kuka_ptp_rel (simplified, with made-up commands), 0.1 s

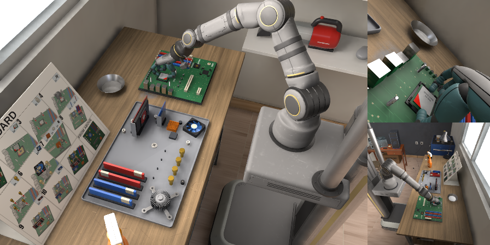R joints 46 42 27 95 8 15 -39, 564 -155 17, 0 4 -100, 100 4 0, 22, tips 13 15 91, 14 61 92, 5 38 53. Torso joints 489. Base. Camera 207 797 926, 18 -63 -76, -95 -31 3

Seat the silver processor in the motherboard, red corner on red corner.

GRIP(26.2)
